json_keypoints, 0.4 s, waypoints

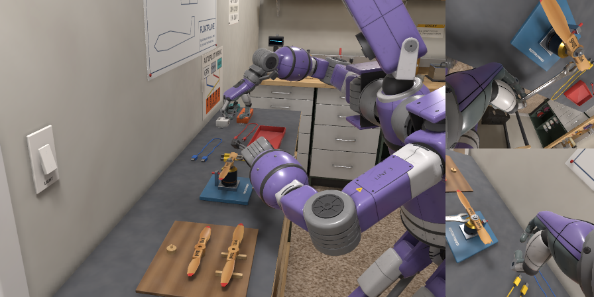R 421 -395 193, 0 0 -100, 98 19 0, 11, tips 18 28 107, 18 65 108, 7 44 74, -10 40 66. L 334 -169 115, -56 -83 -2, -8 2 100, 0, tips 16 -40 124, 24 -53 125, 6 -53 124, -10 -38 58. Base. Camera 623 916 583, -11 -93 -35, -99 12 1
{"right": {"points": [420.4, -395.3, 313.2, 405.6, -398.2, 193.1, 436.0, -392.4, 193.2], "thumb": [18.0, 28.3, 106.7], "index": [17.7, 64.9, 108.2], "middle": [6.6, 43.6, 74.3], "ring": [-10.0, 40.3, 65.9]}, "left": {"points": [401.2, -69.1, 118.0, 333.7, -168.6, 125.2, 335.3, -169.0, 105.2], "thumb": [15.9, -39.6, 124.0], "index": [24.0, -53.5, 125.0], "middle": [5.7, -52.9, 124.4], "ring": [-9.9, -38.1, 58.4]}, "base": [0.0, 0.0, 0.000]}

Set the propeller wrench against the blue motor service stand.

{"right": {"points": [420.4, -395.3, 313.1, 405.6, -398.3, 193.1, 436.1, -392.5, 193.2], "thumb": [17.9, 28.3, 106.8], "index": [17.7, 64.8, 108.1], "middle": [6.6, 43.7, 73.7], "ring": [-10.1, 40.3, 65.6]}, "left": {"points": [404.1, -70.7, 117.5, 339.0, -171.9, 122.5, 340.6, -171.9, 102.6], "thumb": [18.0, -64.2, 113.2], "index": [20.7, -42.0, 120.1], "middle": [5.1, -41.7, 118.1], "ring": [-9.9, -38.0, 58.4]}, "base": [0.0, -0.1, 0.000]}
